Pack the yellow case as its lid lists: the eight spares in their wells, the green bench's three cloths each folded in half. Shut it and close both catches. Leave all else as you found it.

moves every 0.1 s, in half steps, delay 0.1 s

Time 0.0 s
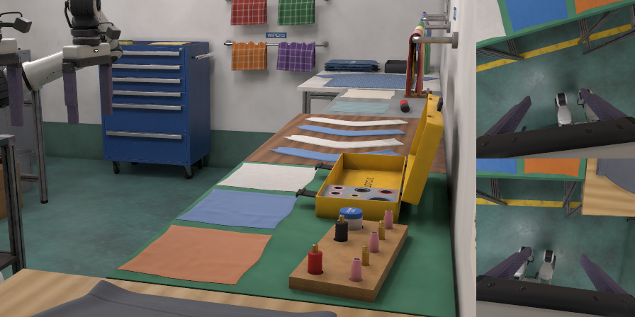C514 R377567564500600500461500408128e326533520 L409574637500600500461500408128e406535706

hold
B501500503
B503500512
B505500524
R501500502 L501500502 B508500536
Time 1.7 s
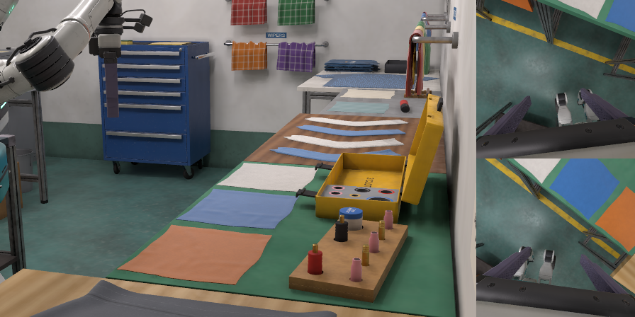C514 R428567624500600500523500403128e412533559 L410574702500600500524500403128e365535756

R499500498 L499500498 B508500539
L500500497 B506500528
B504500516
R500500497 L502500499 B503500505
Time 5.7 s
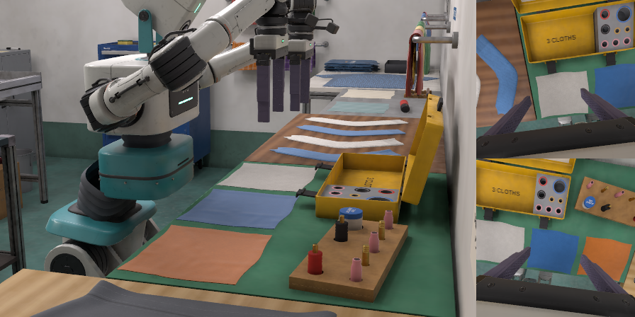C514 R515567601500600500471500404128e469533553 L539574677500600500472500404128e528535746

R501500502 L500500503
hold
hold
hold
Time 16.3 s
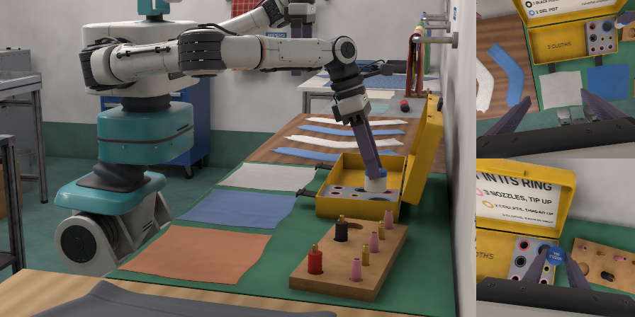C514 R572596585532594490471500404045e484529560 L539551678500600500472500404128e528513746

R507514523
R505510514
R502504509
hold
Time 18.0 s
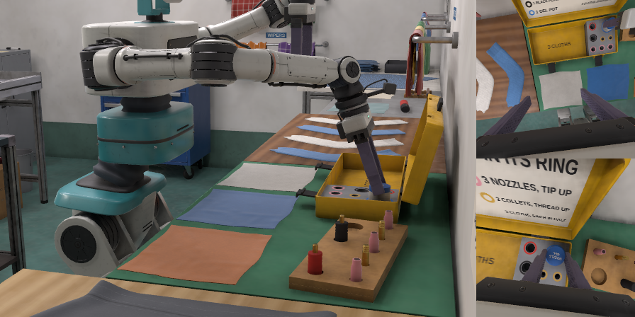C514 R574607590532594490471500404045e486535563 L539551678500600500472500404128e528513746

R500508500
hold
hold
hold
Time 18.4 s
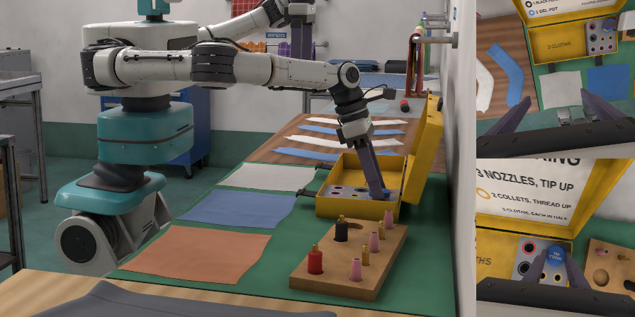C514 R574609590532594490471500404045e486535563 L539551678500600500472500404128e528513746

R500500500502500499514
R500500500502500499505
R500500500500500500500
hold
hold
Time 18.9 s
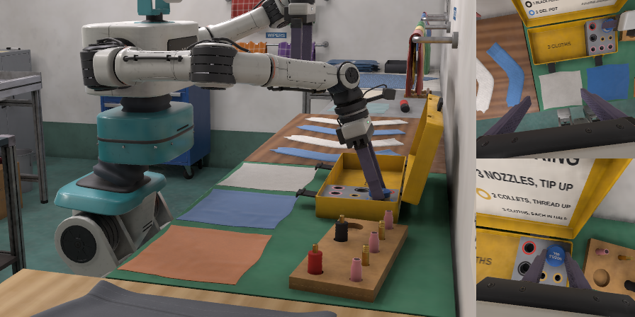C514 R574609590532594490471500404045e486535562 L539551678500600500472500404128e528513746

hold
hold
hold
hold
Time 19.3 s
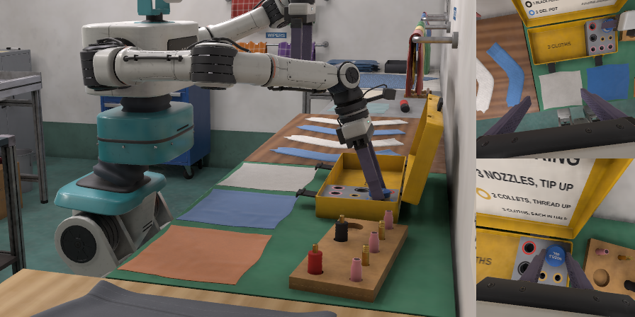C514 R574609590532594490471500404050e486535562 L539551678500600500472500404128e528513746

hold
R497488500
R496474501
R494462500
R490456495
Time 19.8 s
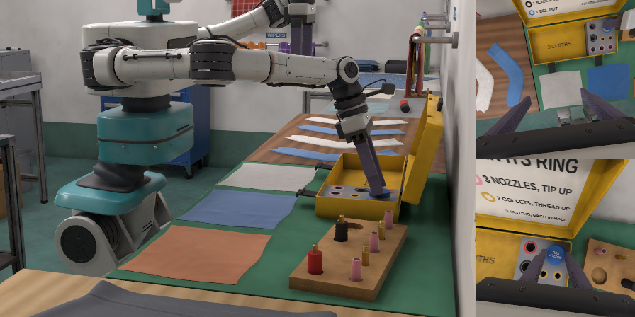C514 R573604590533594490471500404050e485533562 L539551678500600500472500404128e528513746

R480460475
R468470451
R458486431
R454496423
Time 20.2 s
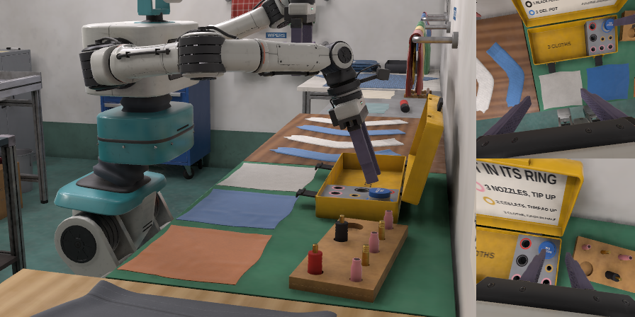C514 R567597580533594490471500404050e478530554 L539551678500600500472500404128e528513746

R451502420
R453502419
R453502419e436498458
R451502420
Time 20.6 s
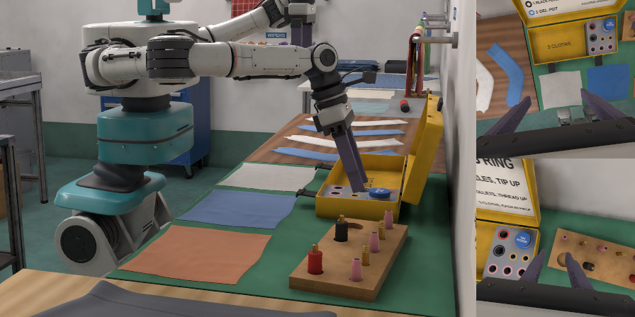C514 R556597563533594491471500404050e464530543 L539551678500600500472500404128e528513746

R451500420
R454502421500498500500
R462512430
R471526446
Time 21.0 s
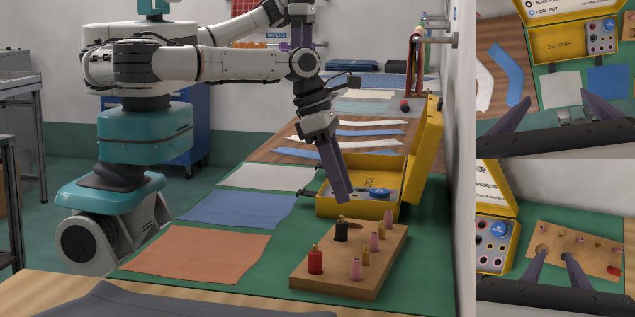C514 R547599546533594491472501404050e451532536 L539551678500600500472500404128e528513746

R486532469
R499536487
R505536496
R506534498
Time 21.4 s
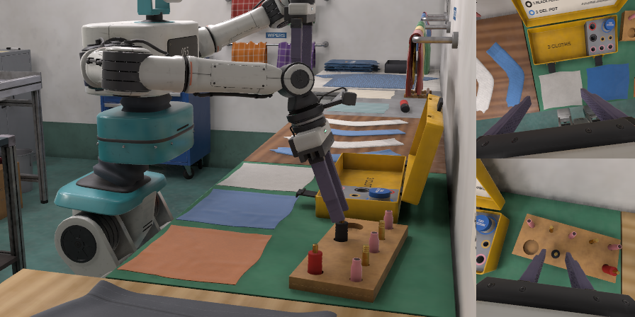C514 R545606542533594491472500404050e449535536 L539551678500600500472500404128e528513746

R504524499
R503516500
hold
R500502500
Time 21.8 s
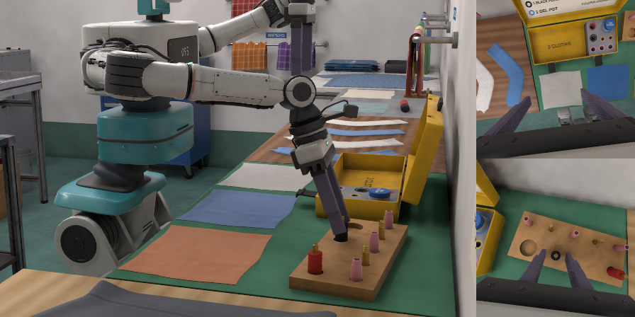C514 R546610541533594491472500404050e450537536 L539551678500600500472500404128e528513746

R500500500
hold
R500500500500500500494
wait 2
R500500500500500500494
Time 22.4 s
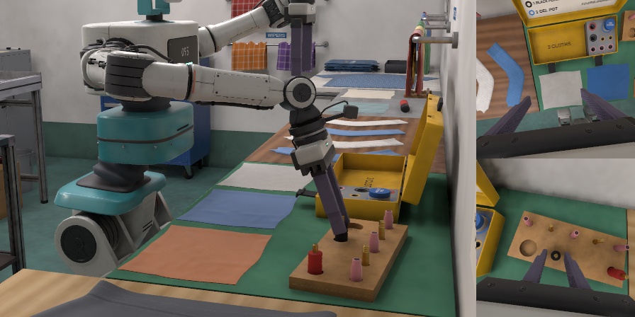C514 R546610541533594491472500404044e450537536 L539551678500600500472500404128e528513746

hold
R500500500500500500494
hold
R500500500500500500494
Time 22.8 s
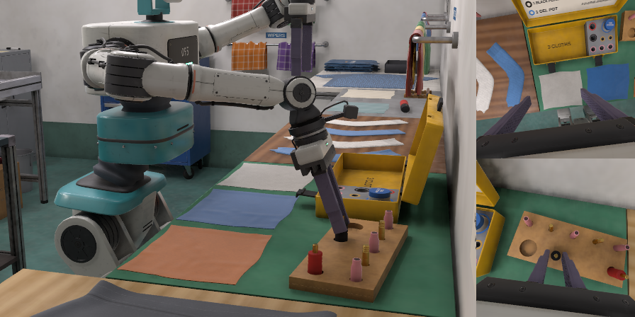C514 R546610541533594491472500404032e450537536 L539551678500600500472500404128e528513746

hold
R500500500500500500494
hold
R500500500500500500494
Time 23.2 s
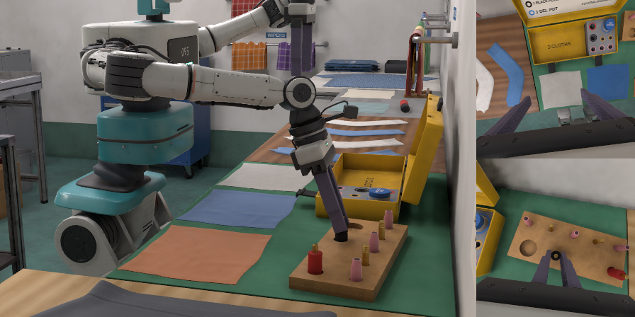C514 R546610541533594491472500404023e450537536 L539551678500600500472500404128e528513746

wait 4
R500492500
R500484500
R500474500
R500466500
R500454500
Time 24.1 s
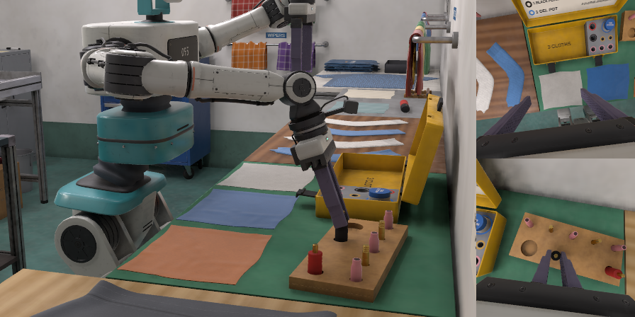C514 R546606541533594491472500404023e450535536 L539551678500600500472500404128e528513746

R503444503
R506442516e511472506
R511448533
R519470558
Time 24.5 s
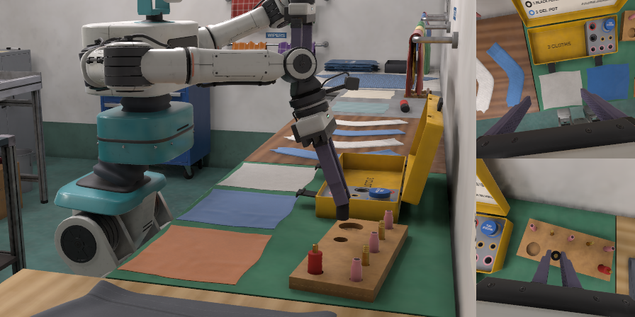C514 R547594544533594491472500404023e451530537 L539551678500600500472500404128e528513746

R527490580
R530500588498500501500
R531500590
R530500591
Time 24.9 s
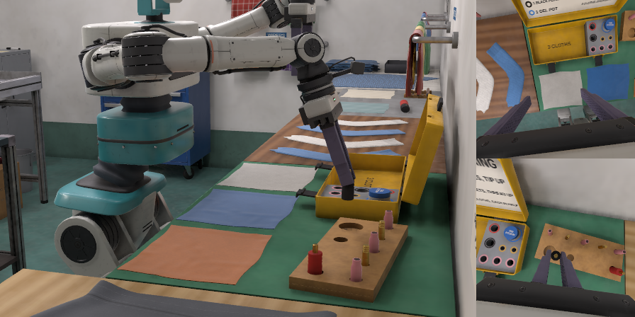C514 R552592561532594490472499404023e462528542 L539551678500600500472500404128e528513746

R530500591502500499500
R531502590
R530500588e557488546
R530500588e555488550
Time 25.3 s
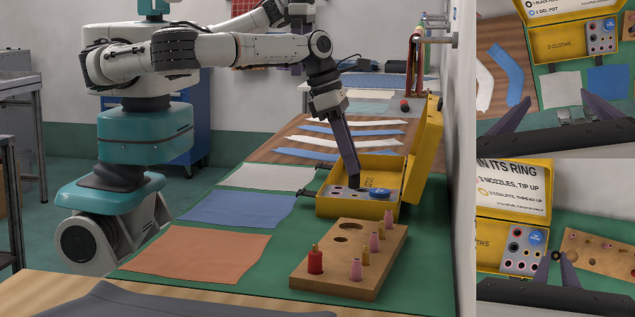C514 R559592581533594490472500404023e474527551 L539551678500600500472500404128e528513746

R531500590e552492553
R530500591
R528500587
R525510574
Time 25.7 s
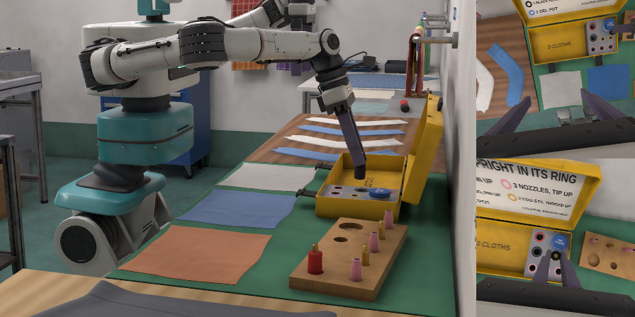C514 R566592601533594490472500404023e485525564 L539551678500600500472500404128e528513746

R519518555
R509524529
R502528509
R501528502
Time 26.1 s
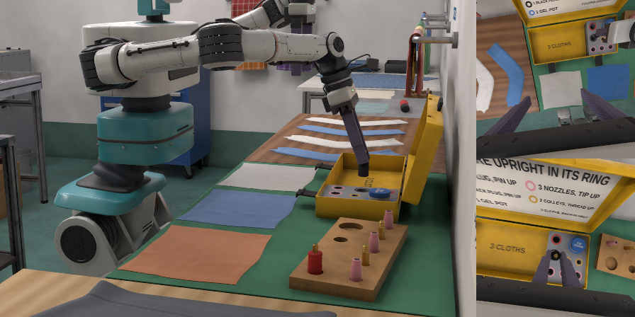C514 R569596610533594490472500404023e489528569 L539551678500600500472500404128e528513746

R500526500
R500520500
R500514500
hold
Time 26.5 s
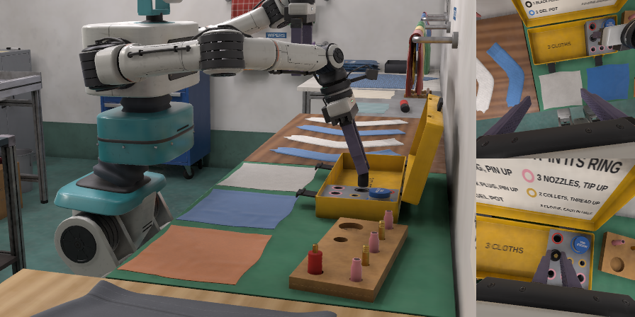C514 R569601611533594490472500404023e490530569 L539551678500600500472500404128e528513746

hold
hold
R497500500
R497502500
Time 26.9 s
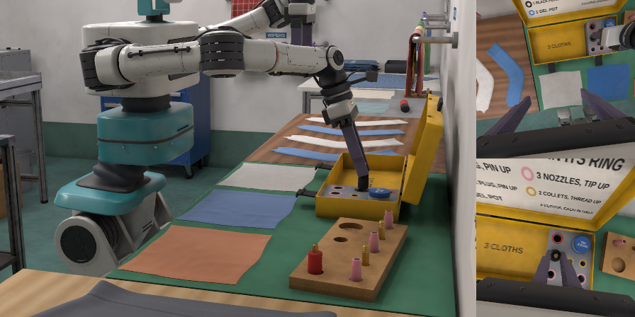C514 R569602611533594490472500404023e490530569 L539551678500600500472500404128e528513746

R497504500
R500508500
R500510500
R500512500
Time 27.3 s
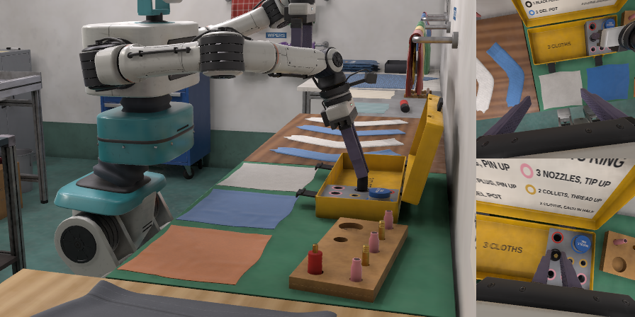C514 R569603611533594490472500404023e490531569 L539551678500600500472500404128e528513746

R500516500
R500518500
R500516500
R500514500
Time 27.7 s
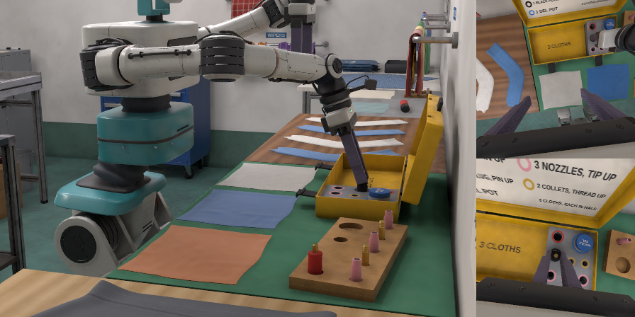C514 R569607610533594490472500404023e490533569 L539551678500600500472500404128e528513746

R500510500
R500506500
hold
hold
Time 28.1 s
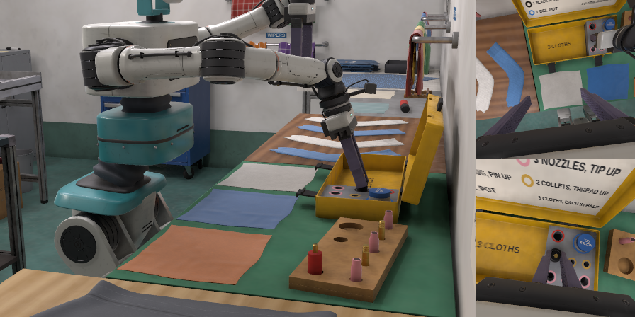C514 R569609610533594490472500404023e490533569 L539551678500600500472500404128e528513746

hold
R500500500500500500515
hold
hold
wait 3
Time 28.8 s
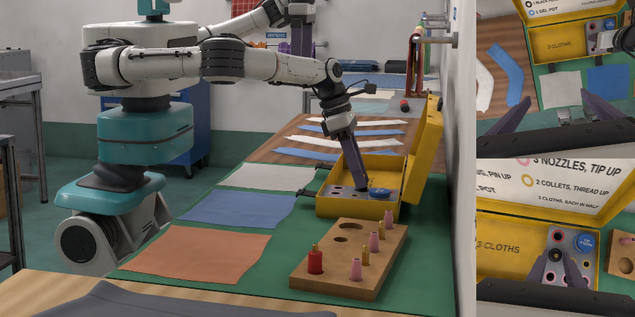C514 R569609610533594490472500404038e490533569 L539551678500600500472500404128e528513746

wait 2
R498488501
R497474503
R496460501
R493452495
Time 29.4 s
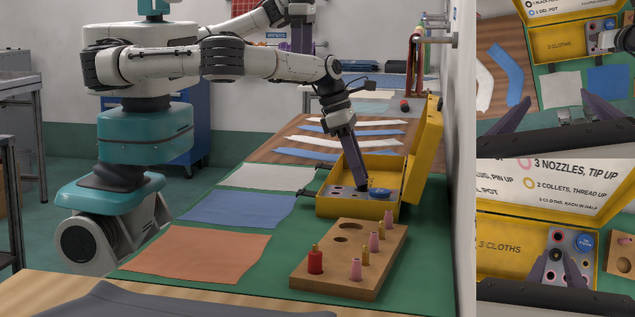C514 R568605611533594490472500404038e490531568 L539551678500600500472500404128e528513746

R483456472500502500500
R474468446500504500500
R468484424500504500500
R466496410498504501500
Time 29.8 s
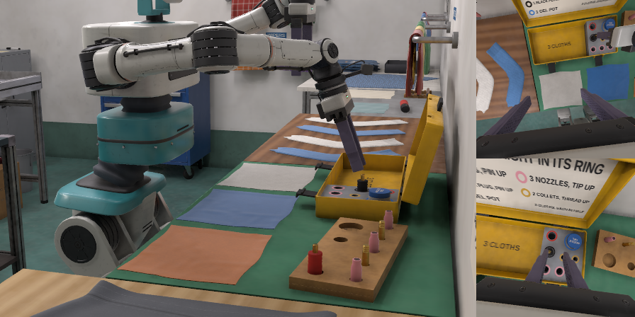C514 R564597603533594490470500404038e483527560 L539551678500600500472500404128e528513746

R465500406500506503500
R465500406501506502500
R463502407500506500500e441496451
R463502407498506501500e439498455
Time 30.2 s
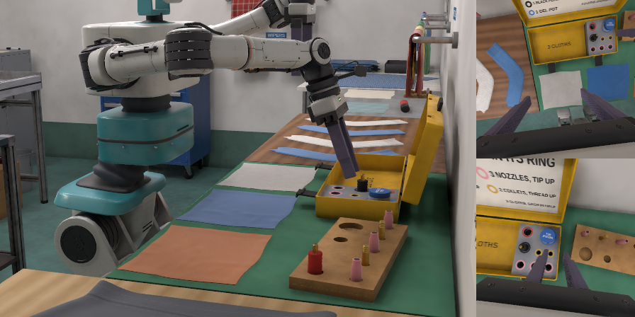C514 R556596582533594489467500406038e470528547 L539551678500600500472500404128e528513746

R465500406498506501500e440506459
R465500406500506500500e441508464
R465500406500506500500
R463500407498506501500
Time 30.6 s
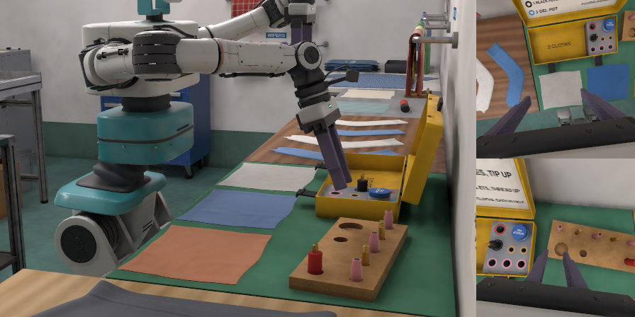C514 R549596561532594487463500407038e456529539 L539551678500600500472500404128e528513746

R463502407498506501500
R465500406500506500500
R465500406500506500500
R463500407500506500500
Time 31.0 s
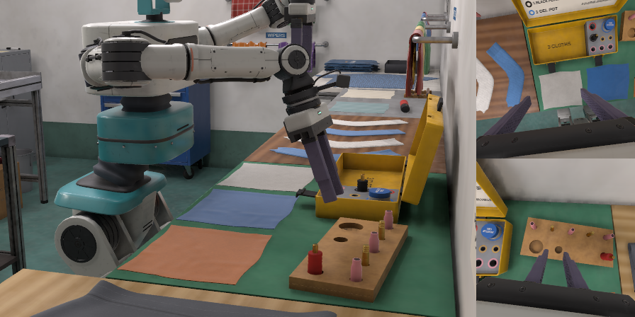C514 R541596541532594486459500409038e444532534 L539551678500600500472500404128e528513746

R463500407498506501500
R465500406498506501500
R465502406500506500500
R466504410500506500500e470498497
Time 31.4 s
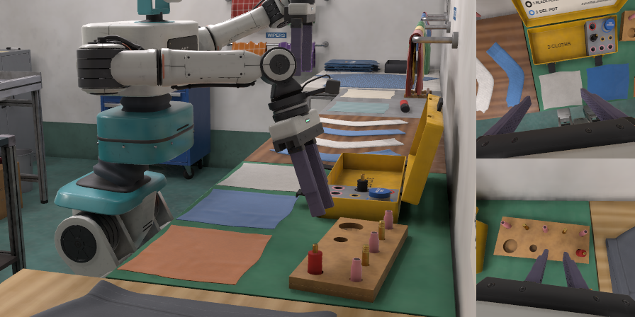C514 R533597520530594485455500411038e436534532 L539551678500600500472500404128e528513746

R474514425e485500498
R482524444498504501500
R492534467
R501538486
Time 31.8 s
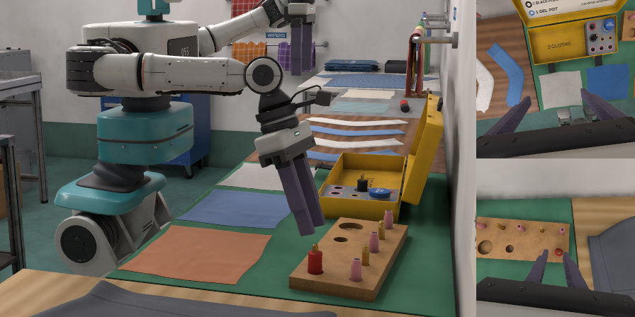C514 R527601505530594484452500412038e434535532 L539551678500600500472500404128e528513746

R505538496499500498500
R504534499
R504526499
R504518499
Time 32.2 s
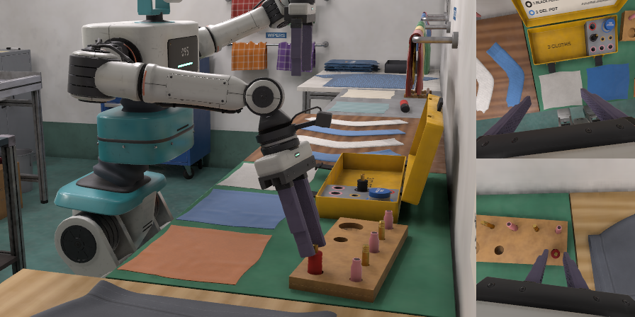C514 R528608504530594483452500412038e435537532 L539551678500600500472500404128e528513746

hold
hold
hold
R500500500
R500500500500500500494
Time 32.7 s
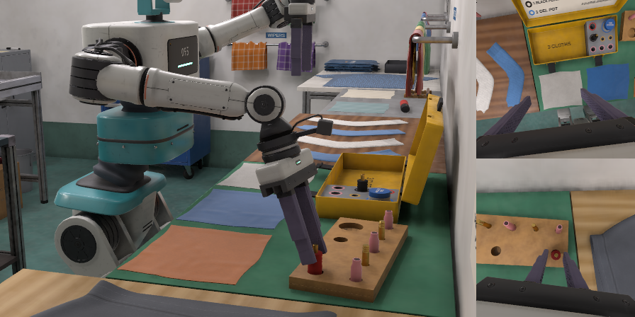C514 R528610504530594483452500412038e436537532 L539551678500600500472500404128e528513746

hold
hold
hold
R500500500500500500494
hold
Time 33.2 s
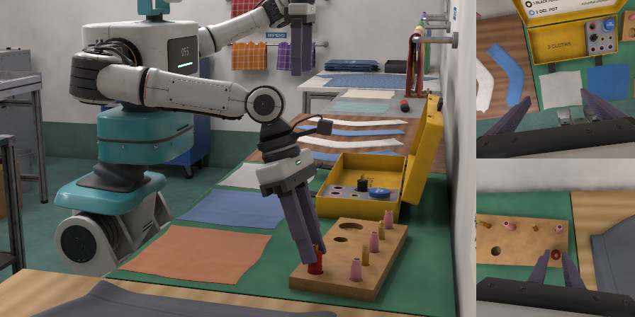C514 R528610504530594483452500412026e436537532 L539551678500600500472500404128e528513746

R500500500500500500494
hold
R500500500500500500494
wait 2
R500494500
R501486502
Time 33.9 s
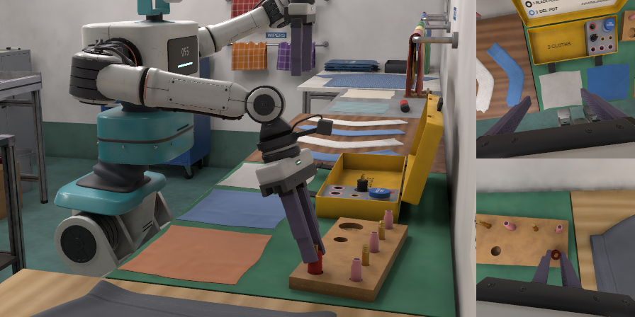C514 R528610504530594483452500412023e436537532 L539551678500600500472500404128e528513746

R501474502
R500464500
R500452500
R501444502
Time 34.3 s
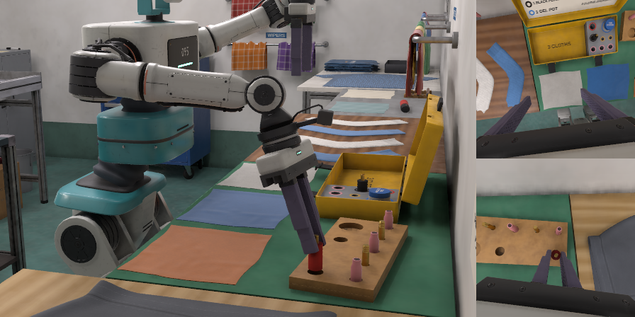C514 R529604504530594483452500412023e435535532 L539551678500600500472500404128e528513746

R508444515
R516448531500498500500
R528468556500496500500
R538488576500496500500
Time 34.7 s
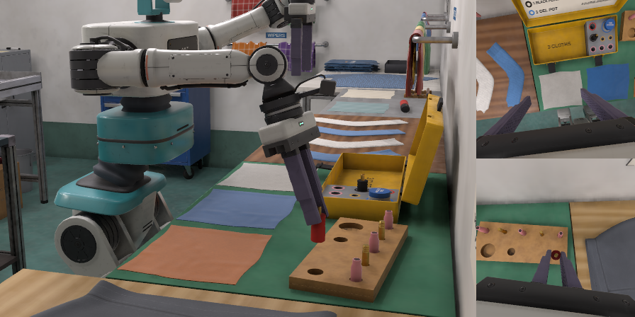C514 R531592509531594484453500412023e437532533 L539551678500600500472500404128e528513746

R544500584500494500500e538484510
R544502584501494502500
R543498585501494502500
R544500586502494499500
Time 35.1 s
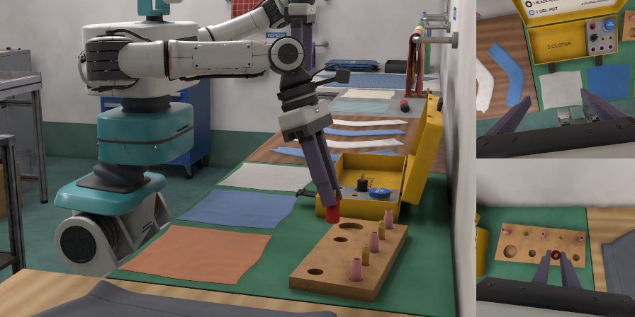C514 R540592527530594485456500410023e446530535 L539551678500600500472500404128e528513746

R544500586502496499500
R543500585500496500500
R543500585500494500500
R544500584502494499500
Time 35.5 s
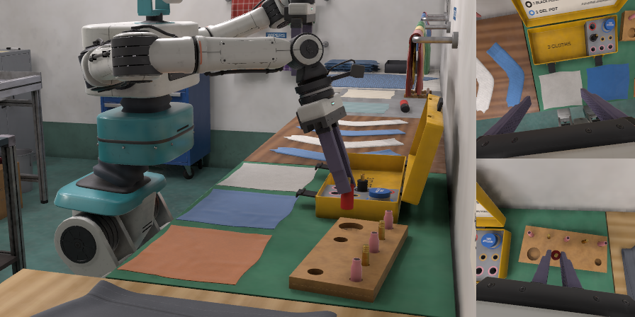C514 R550592546531594486460500409023e457528540 L539551678500600500472500404128e528513746

R544498584502494499500
R543498585500494500500
R543500585e557490541
R543500585500496500500e555488545
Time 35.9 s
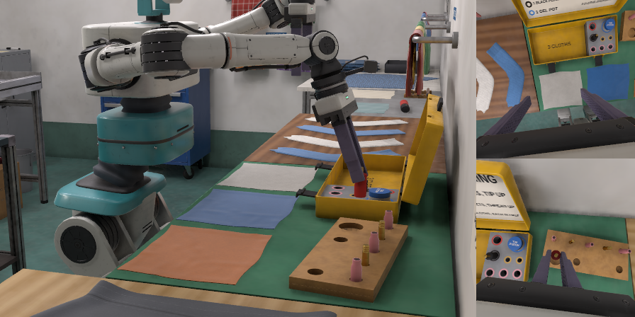C514 R560591565531594488464500407023e470527548 L539551678500600500472500404128e528513746

R543500585502494499500
R544500584500494497500
R546500585499494498500
R544498586500494500500
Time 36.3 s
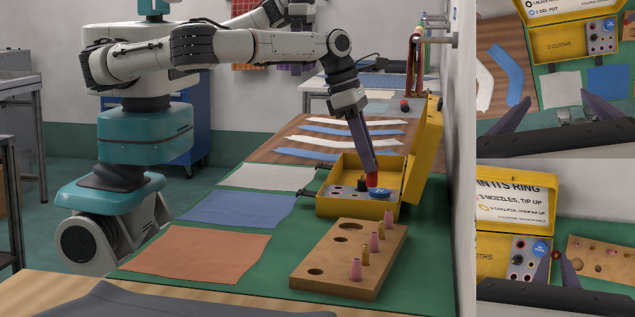C514 R569592583532594489467500406023e482526559 L539551678500600500472500404128e528513746

R543498585
R542500581502496499500
R535508570500494497500
R528518553
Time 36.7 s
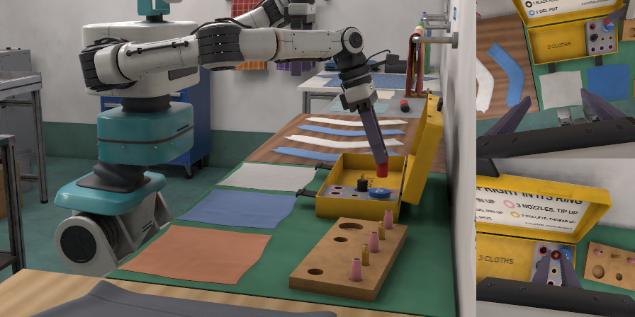C514 R579592602532594490470500404023e492527573 L539551678500600500472500404128e528513746

R514524528
R505528509
R500528500
R500526500
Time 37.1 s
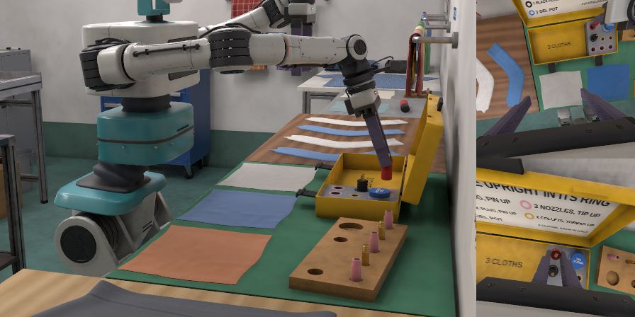C514 R581597607533594490471500404023e494530577 L539551678500600500472500404128e528513746

R500520500
R500514500
hold
hold
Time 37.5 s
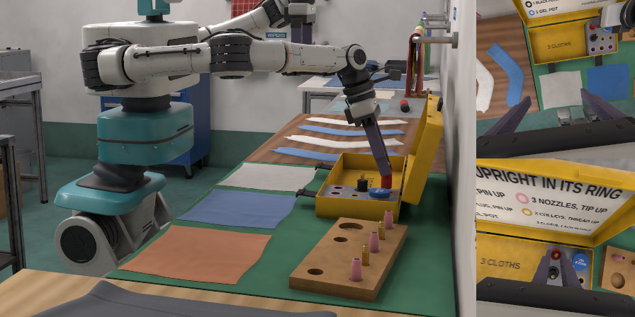C514 R581601607533594490471500404023e494532576 L539551678500600500472500404128e528513746

hold
R500500497
R500502497
R500504497
R500506500
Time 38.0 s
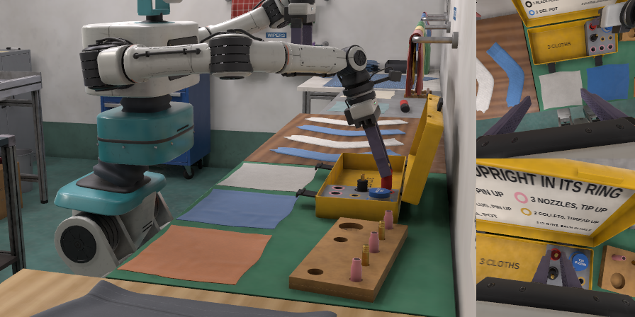C514 R581602607533594490471500404023e494532576 L539551678500600500472500404128e528513746

R500510500
R500514500
R500518500
R500520500
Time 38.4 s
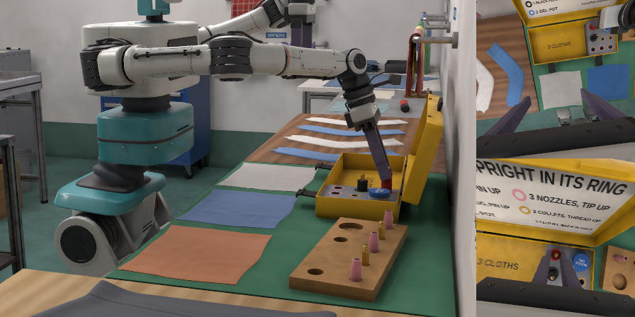C514 R581604606533594490471500404023e494534576 L539551678500600500472500404128e528513746

R500518500
R500514500
R500510500
R500508500
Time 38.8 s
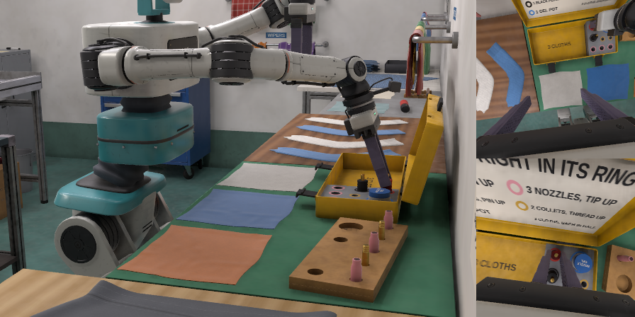C514 R581608606533594490471500404023e494535576 L539551678500600500472500404128e528513746

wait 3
R500500500500500500515
R500500500500500500510
hold
hold
